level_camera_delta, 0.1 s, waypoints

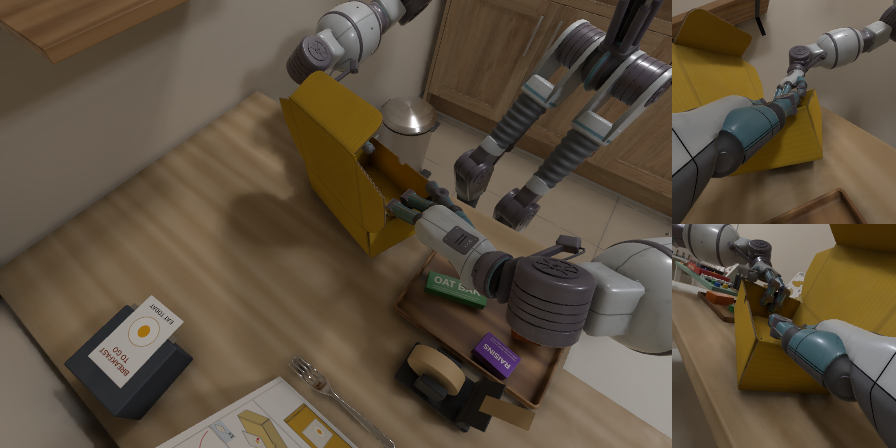R 17 594 550, 26 88 -40, 2 -42 -91, 0, tips 84 118 98, 33 100 129, 5 100 135. L 158 547 326, -12 91 41, 71 37 -61, 0, tips 83 -118 99, 34 -108 132, 7 -111 139. Base. Camera 1381, 0 84 55, 100 0 0

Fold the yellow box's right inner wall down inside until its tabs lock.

R484501505499504499500t499500500i500500500m500486494 L485515484504498503500t500500500i499515494m499510498 B500500500
